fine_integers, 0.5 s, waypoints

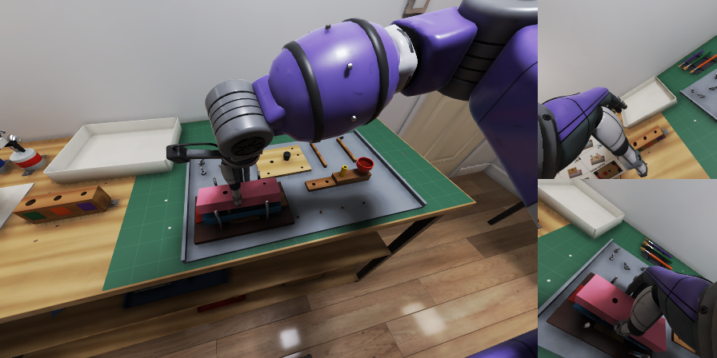R 454 -14 89, -18 4 -98, 98 -2 -18, 50, tips 16 15 125, 21 80 125, 4 80 126, -12 80 122. L 477 353 328, 0 0 -100, -100 0 0, 96, tips 15 12 123, 21 -106 124, 4 -106 125, -13 -107 122. Base. Head -14 48. Camera 177 -19 423, 65 -16 -74, -24 -97 0
45396,-1448,8889,-21397,-20820,1488,5017,1609,1478,12454,2077,7991,12540,373,7999,12586,-1239,7989,12172,47726,35260,32770,22218,-22201,-5,9600,1508,1203,12308,2107,-10568,12423,401,-10622,12529,-1251,-10689,12155,0,0,0,-2441,8369

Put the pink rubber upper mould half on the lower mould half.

45029,-1431,8910,-21595,-21424,776,3517,1619,4876,11457,2050,5977,12205,418,6830,12350,-1234,7490,12074,47707,35276,32771,22218,-22199,-1,9600,1508,1203,12308,2107,-10568,12423,401,-10622,12529,-1251,-10689,12155,0,-1,1,-2437,8368
